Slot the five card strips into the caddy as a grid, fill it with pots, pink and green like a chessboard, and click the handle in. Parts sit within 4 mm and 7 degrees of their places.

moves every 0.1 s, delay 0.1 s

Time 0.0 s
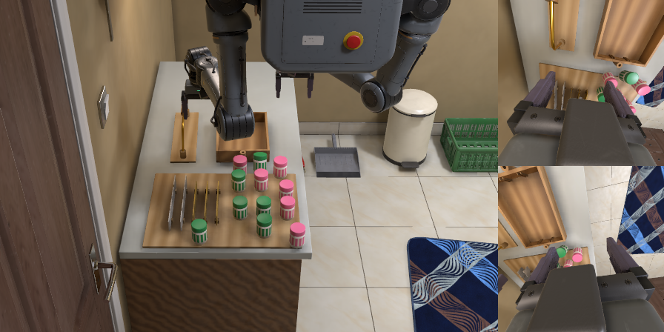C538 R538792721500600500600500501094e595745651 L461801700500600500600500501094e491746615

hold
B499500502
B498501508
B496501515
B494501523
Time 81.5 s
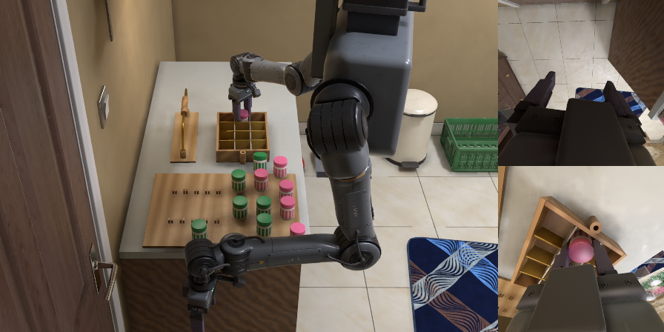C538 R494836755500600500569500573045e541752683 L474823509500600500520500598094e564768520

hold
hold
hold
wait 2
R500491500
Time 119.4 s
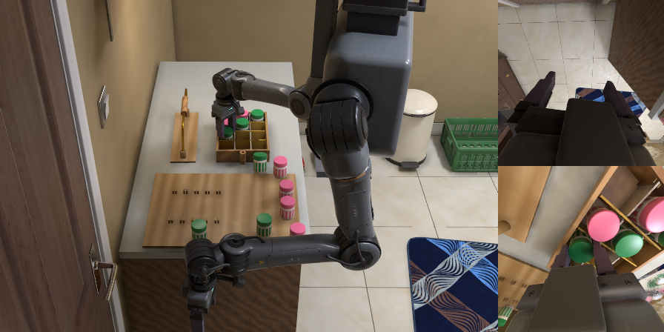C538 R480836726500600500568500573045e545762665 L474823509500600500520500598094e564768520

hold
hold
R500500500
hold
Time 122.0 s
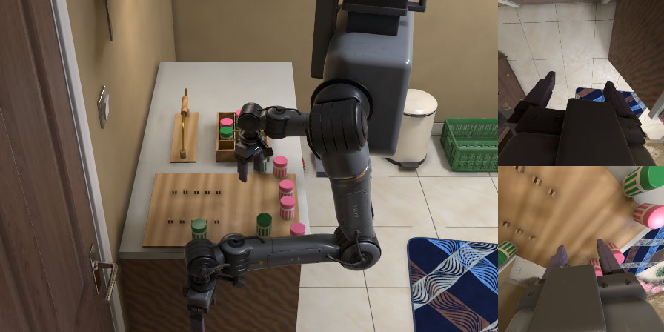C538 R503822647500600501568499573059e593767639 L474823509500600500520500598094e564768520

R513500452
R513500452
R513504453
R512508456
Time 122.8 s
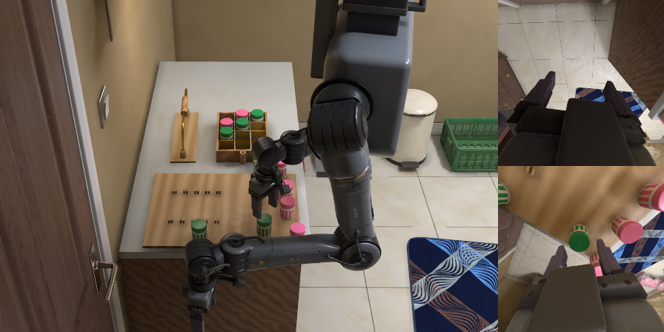C538 R513826612500600501568499573059e593766654 L474823509500600500520500598094e564768520

hold
hold
hold
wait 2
R500508500
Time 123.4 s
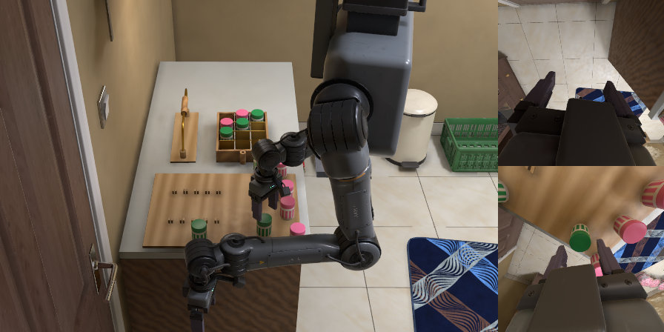C538 R513827611500600500568500573059e593766653 L474823509500600500520500598094e564768520

R499517499
R499520499
R500518500
R500511500
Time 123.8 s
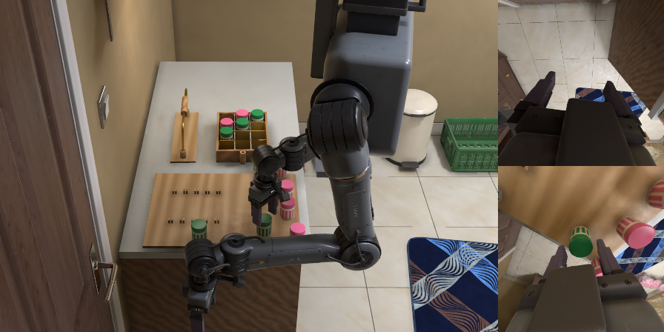C538 R513833611500600500568500573059e593766652 L474823509500600500520500598094e564768520

hold
hold
R500499500500500501484
hold
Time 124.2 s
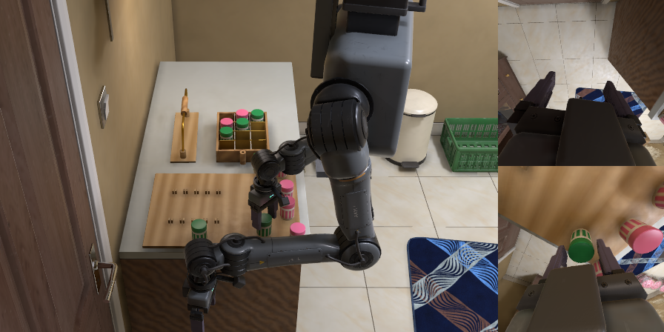C538 R513835611500600500568500573059e593766651 L474823509500600500520500598094e564768520

hold
R500500500
hold
hold
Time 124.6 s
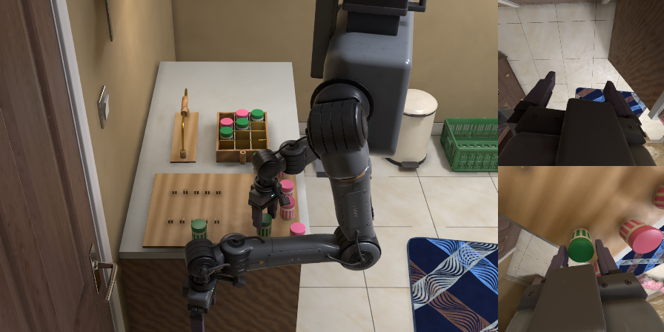C538 R513835611499600500568500573046e593766651 L474823509500600500520500598094e564768520

R500500500500500500496
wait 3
R500491500
R500481501500501500500
R500470506500503499500
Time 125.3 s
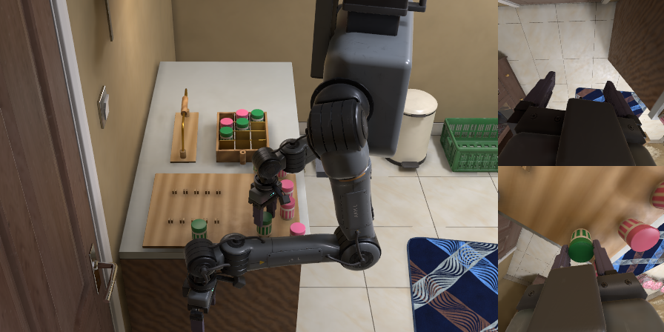C538 R513833611499600500568500573045e593766652 L474823509500600500520500598094e564768520

R500463514500505499500
R499469528500510500500
R499479540500515500500e517496493
R499489544500518500500e517496486
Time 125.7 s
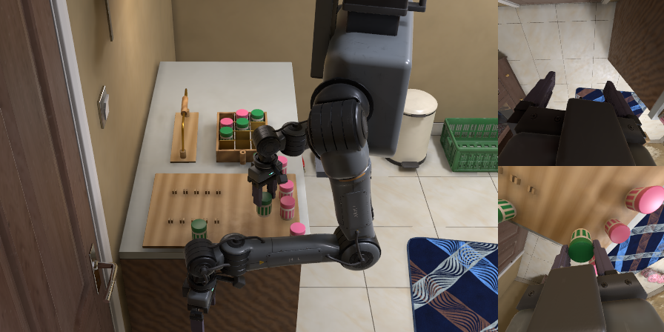C538 R513819620500600500577501564045e596765653 L474823509500600500520500598094e564768520

R499495545500518500500
R498497546501518500500
R498498546501518500500
R498498547501518500500
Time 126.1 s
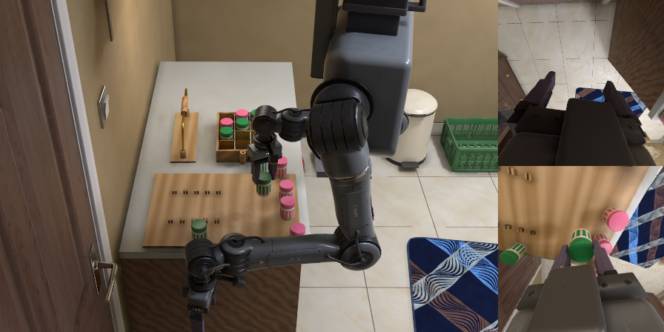C538 R512816640500600499591500541045e602763646 L474823509500600500520500598094e564768520

R499499546500518500500
R498498546500518500500
R498498546501518500500
R497498547501518500500
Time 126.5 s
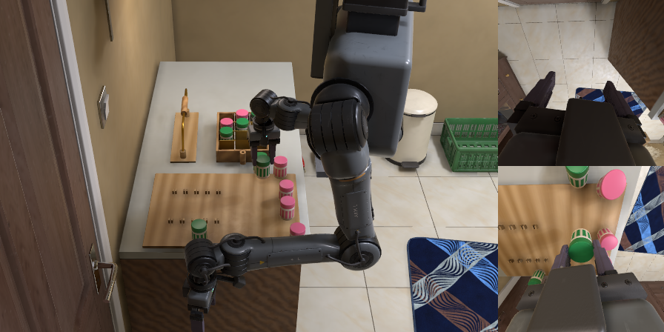C538 R512815661499600499599501514045e599765638 L474823509500600500520500598094e564768520

R498498547500518500500
R498498546500518500500
R498498546501518499500
R498497546501518499500
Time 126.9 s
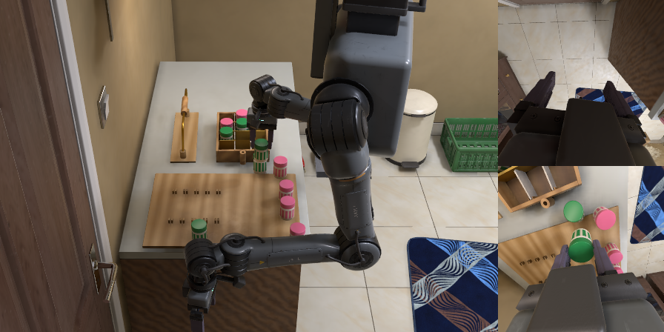C538 R511815681499600499599500486045e590768637 L474823509500600500520500598094e564768520

R498497546501518500500
R499497546500518500500
R499497546500518500500
R498497546501518500500
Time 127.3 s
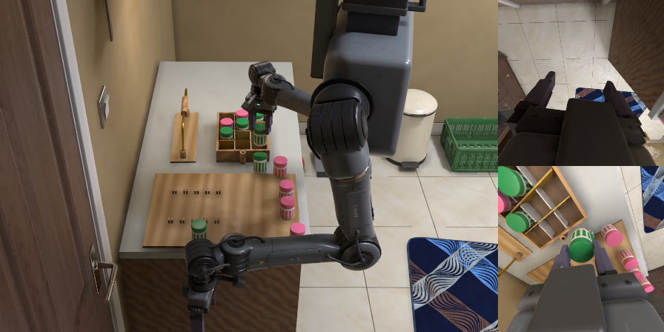C538 R510813702500600499591500459045e579769644 L474823509500600500520500598094e564768520

R499498545501518500500
R499501543500516500500
R499505538500514500500
R499509526501510500500
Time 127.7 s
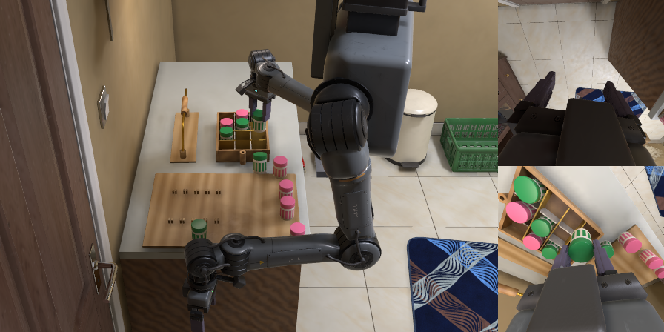C538 R510814722500600499578500437045e568769654 L474823509500600500520500598094e564768520

R500511513501506500500
R500508504
hold
hold
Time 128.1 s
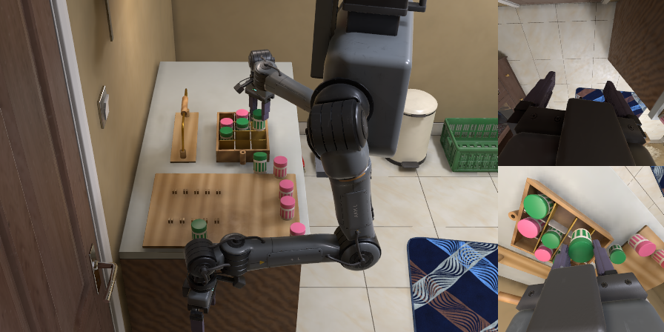C538 R509817727500600500572500431045e563768657 L474823509500600500520500598094e564768520

hold
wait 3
R500507500
R499515500
R499523500
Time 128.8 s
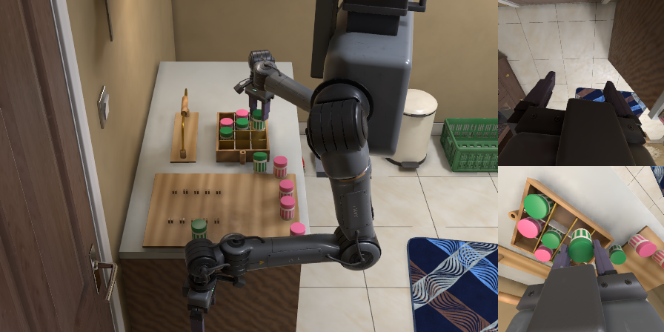C538 R509818727500600500573500431045e563768657 L474823509500600500520500598094e564768520

R500528500
R501529500
R500527500
R499520500
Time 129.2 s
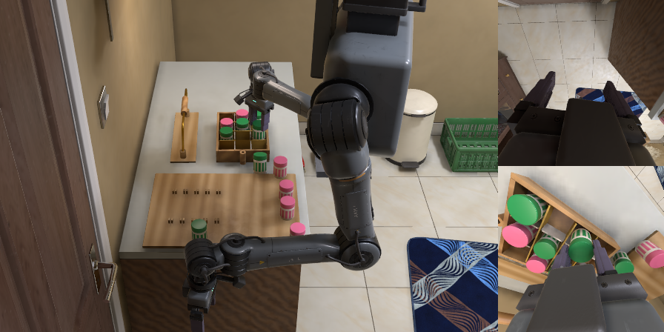C538 R509830727500600500572500431045e558768654 L474823509500600500520500598094e564768520

R500511500
R500505500
hold
hold
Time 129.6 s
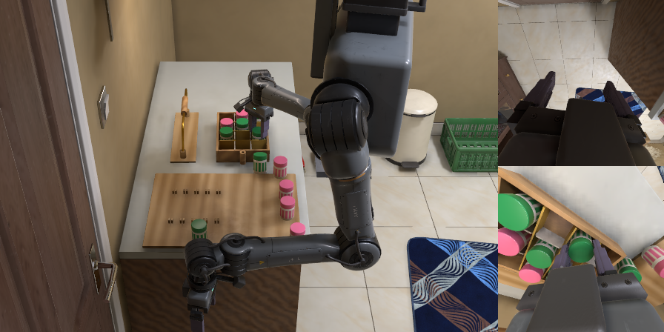C538 R509836727500600500573500431045e556768653 L474823509500600500520500598094e564768520

R501501500500500500511
hold
hold
hold
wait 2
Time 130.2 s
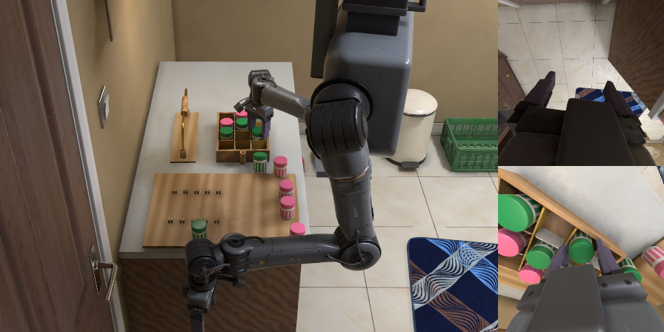C538 R509836727500600500573500431056e556768653 L474823509500600500520500598094e564768520

hold
hold
R500491500
R499482499500499499503
R497473494500497500500
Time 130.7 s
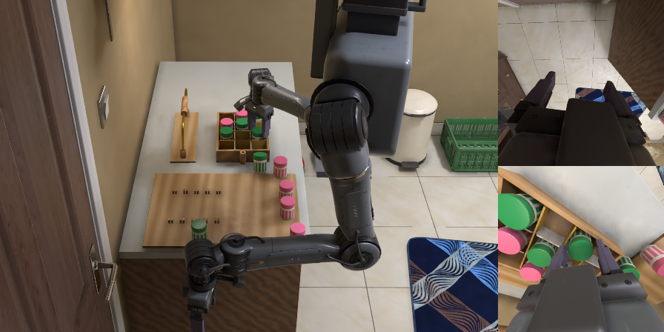C538 R509833727500600500573500431056e557768653 L474823509500600500520500598094e564768520

R494469485500494500500
R490477471500490500500
R485488459500485500503
R483496451499482500503
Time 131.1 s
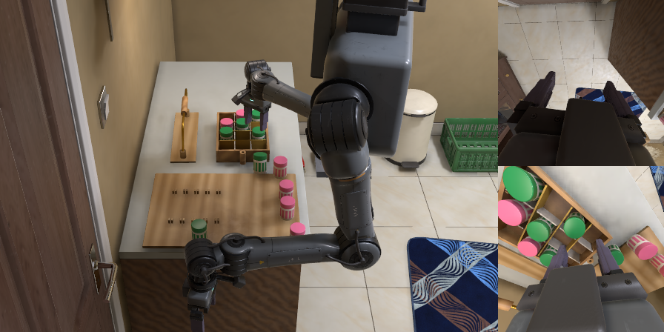C538 R506822718500600500581500441056e564769653 L474823509500600500520500598094e564768520

R482499451499482500503
R482500452500482500500
R482500451500482500500
R482500451499482500500
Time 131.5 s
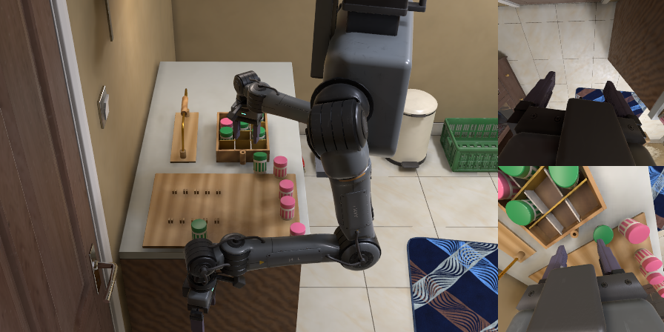C538 R498822696500600500594500466059e570770647 L474823509500600500520500598094e564768520

R482500452499482500500
R482500452500483500500
R482500451500483500500
R482500451499482501500
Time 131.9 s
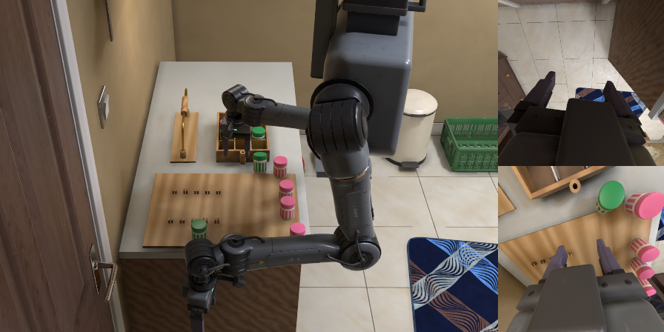C538 R490822674501600501600499492059e574770645 L474823509500600500520500598094e564768520

R482500451499482501500
R482500451500482500500
R482500452500482500500
R481499452499482500500
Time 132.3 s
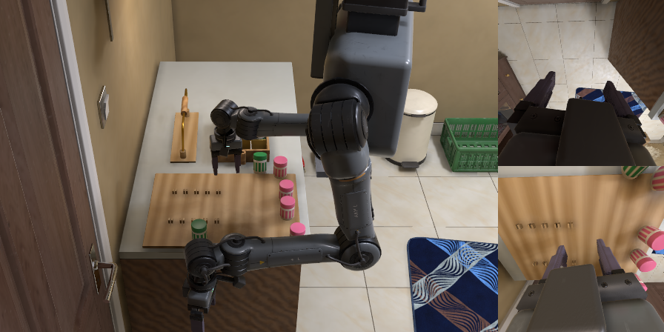C538 R482822652500600501598500520059e572770645 L474823509500600500520500598094e564768520

R482500451499482500500
R482500451499482500500
R482500451500482500500
R482499451500482500500
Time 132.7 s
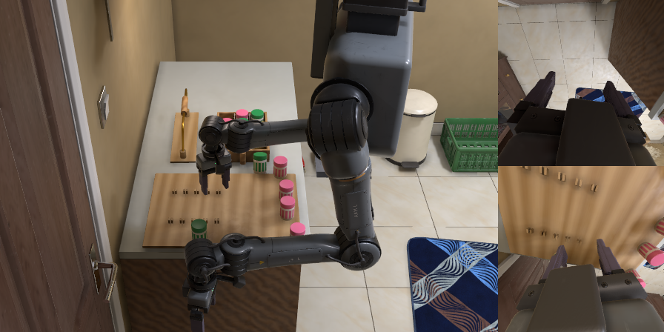C538 R474822630501600500588500547059e564770642 L474823509500600500520500598094e564768520

R482500452499483500500
R483503455499484500500
R486507460499485501500
R491510474500490501500
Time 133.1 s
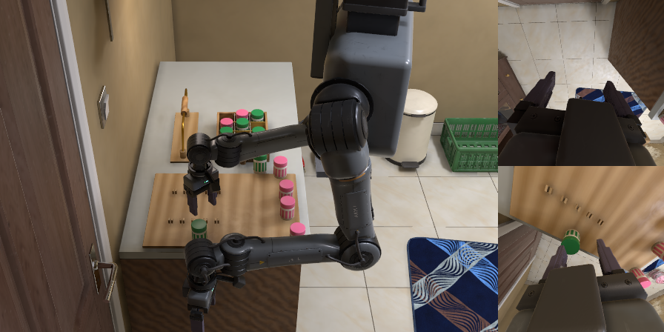C538 R466823610501600500574500568059e553768636 L474823509500600500520500598094e564768520

R496512487500495500500
R498508495
hold
hold
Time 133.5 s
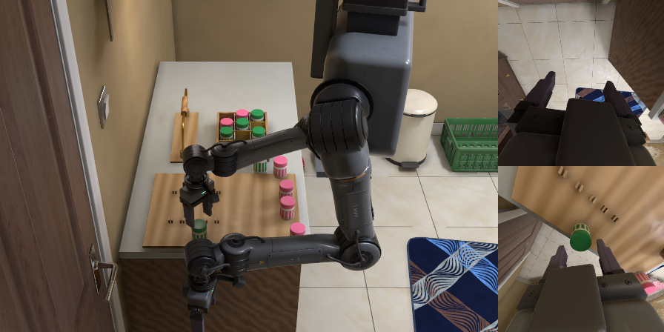C538 R464827604500600500568500573059e550767633 L474823509500600500520500598094e564768520

hold
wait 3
R500509501
R500517501
R501520500
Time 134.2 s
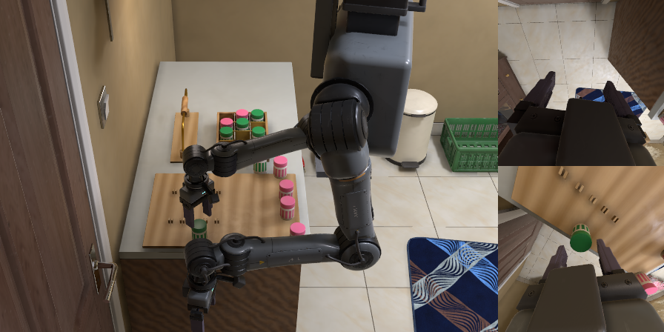C538 R464828604500600500568500573059e550767632 L474823509500600500520500598094e564768520

R500518499
R500511500
hold
hold
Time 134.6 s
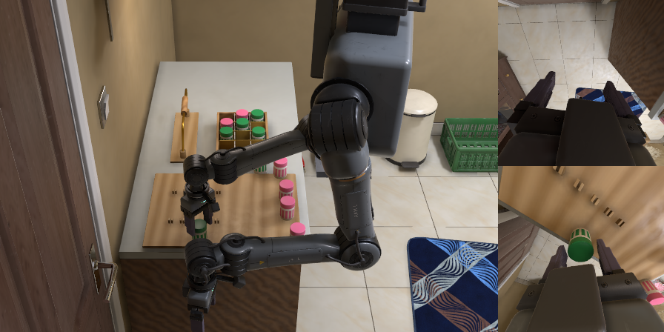C538 R464835604500600500568500573059e549767631 L474823509500600500520500598094e564768520

R500500500500500500483
hold
hold
hold
hold
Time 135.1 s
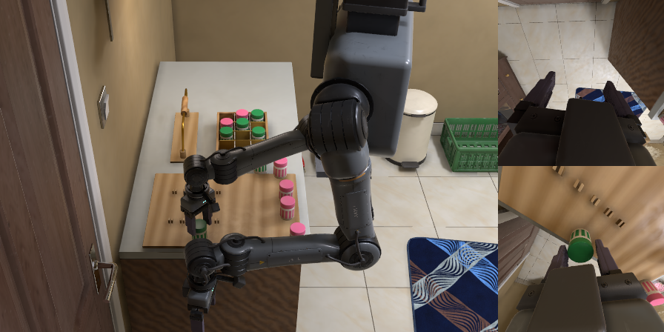C538 R464836604500600500568500573047e550767631 L474823509500600500520500598094e564768520

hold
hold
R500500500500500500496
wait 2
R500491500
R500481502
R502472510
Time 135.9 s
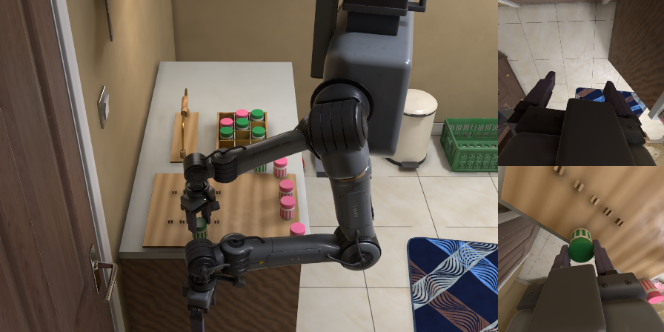C538 R464833604500600500568500573045e550767631 L474823509500600500520500598094e564768520

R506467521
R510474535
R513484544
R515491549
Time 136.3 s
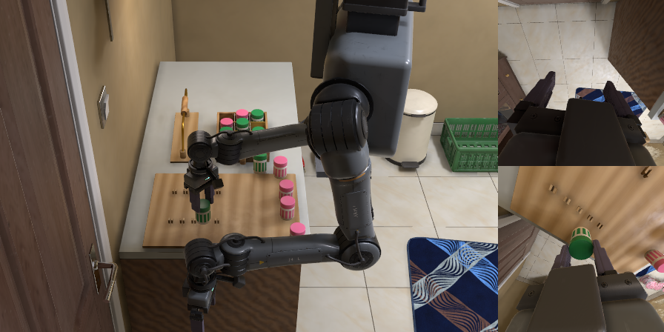C538 R467821616500600500568500573041e554768637 L474823509500600500520500598094e564768520

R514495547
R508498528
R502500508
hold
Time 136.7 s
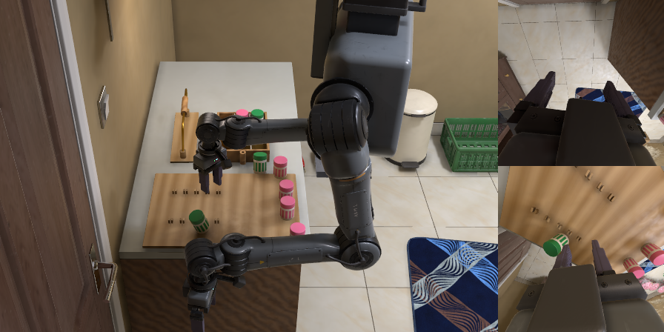C538 R472819631500600500568500573041e562770641 L474823509500600500520500598094e564768520

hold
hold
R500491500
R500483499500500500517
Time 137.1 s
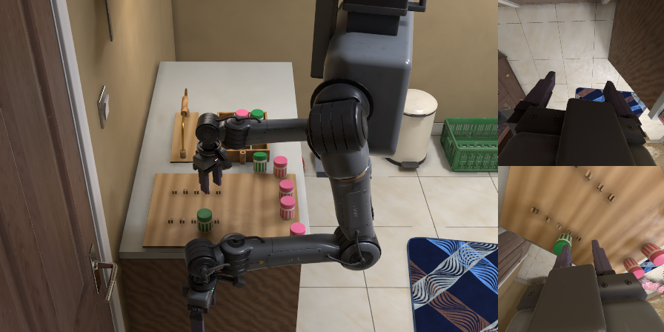C538 R472818631500600500568500573041e562769641 L474823509500600500520500598094e564768520

R498480496500498500500
R496484490500495500500
R492499480500491500500
R489516472500488500500
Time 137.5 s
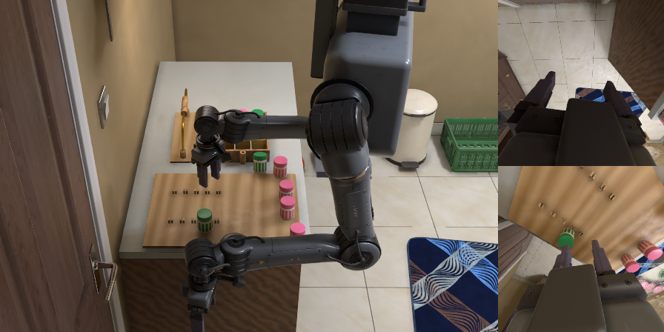C538 R471811628500600500564500577047e560769642 L474823509500600500520500598094e564768520

R488527470500487500500
R489531473500488500500
R493527483500491500500
R497519492
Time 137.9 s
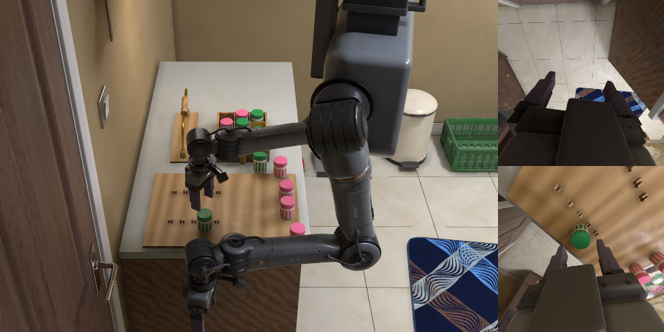C538 R466823616501600500549499587058e554768637 L474823509500600500520500598094e564768520

R499510497
hold
hold
hold
hold
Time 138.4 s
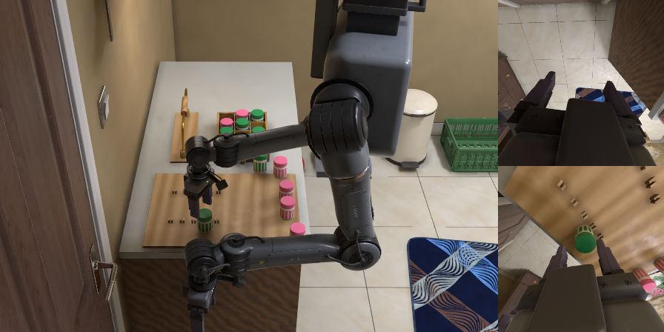C538 R465827615500600500548500588058e553768636 L474823509500600500520500598094e564768520

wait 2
R503504502
R506508504
R506514504
R503518502
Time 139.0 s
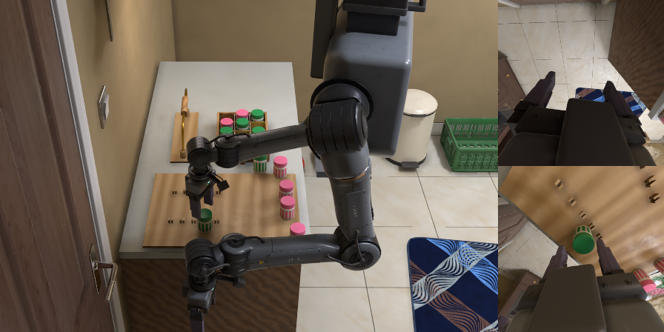C538 R467828616500600500548500588058e555768636 L474823509500600500520500598094e564768520

R501516500499499501500
R500511500
R501506500500500500500
R500502500
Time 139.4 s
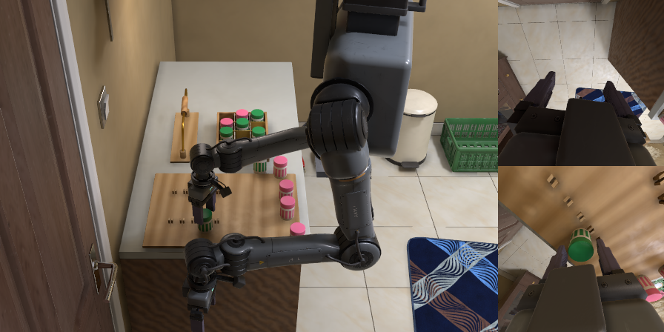C538 R468835616500600499547501588058e556769635 L474823509500600500520500598094e564768520

hold
R500500500500500500484
hold
hold
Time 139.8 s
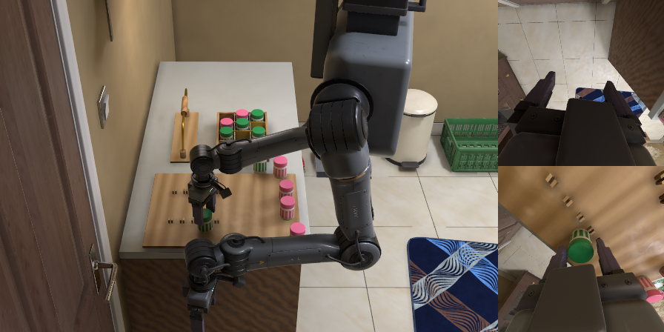C538 R468836616500600500547500588058e555769636 L474823509500600500520500598094e564768520

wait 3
R500500500500500500496
hold
hold
R500491500
R500481502
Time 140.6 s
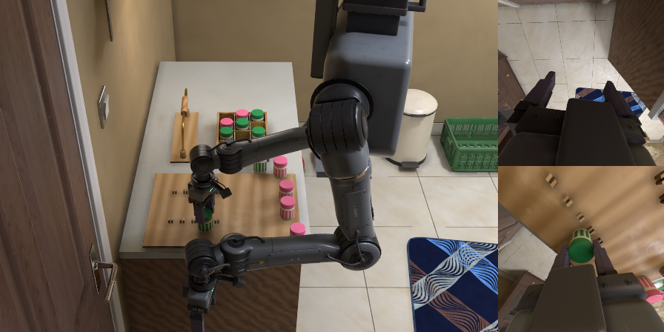C538 R468836616500600500547500588045e555769635 L474823509500600500520500598094e564768520

R502472510500501500500
R506467521500502500500
R510473534500503500500
R513483544500503500500
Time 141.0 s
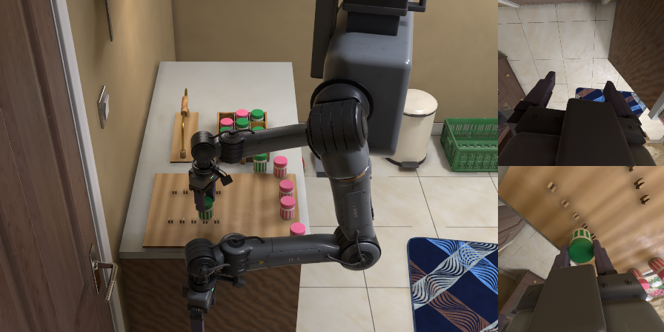C538 R469824621499600499548501587045e558769638 L474823509500600500520500598094e564768520

R514490548500503499500
R514494549501504499500
R514495550501504500500
R515496551500504500500
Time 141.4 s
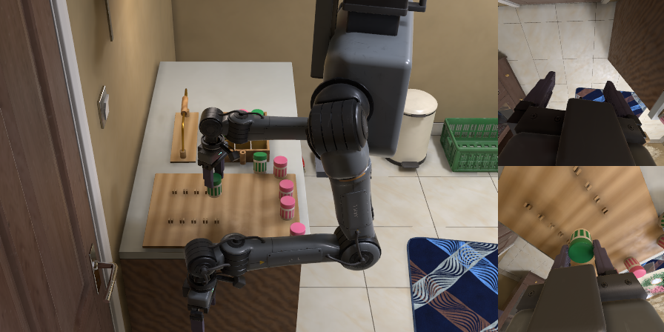C538 R475819641500600499553501585045e565770641 L474823509500600500520500598094e564768520

R514496550500504500500
R513495550501504500500
R514495550501504500500
R514495550500504500500
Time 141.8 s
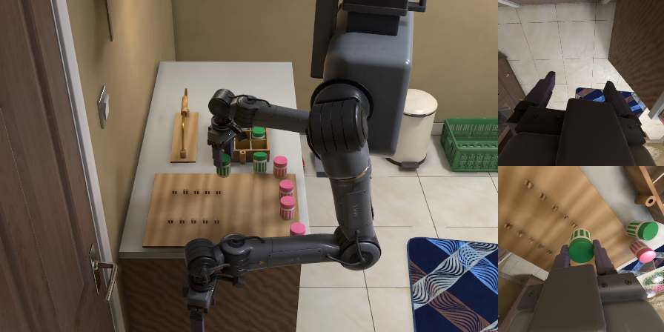C538 R481817664500600499558501581045e569770641 L474823509500600500520500598094e564768520

R514495549500504500500
R514495549501504500500
R514496550501504499500
R513496551501504499500
